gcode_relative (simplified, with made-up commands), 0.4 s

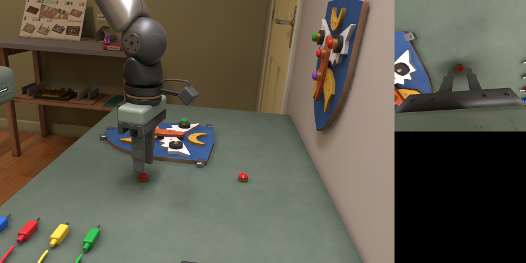R 582 -130 41, 0 0 -100, -17 -98 0, 30. Camera 727 -701 332, -7 93 -36, 99 10 6

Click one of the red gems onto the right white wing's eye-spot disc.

G91 G1 X0.6 Y0.4 Z-20.8
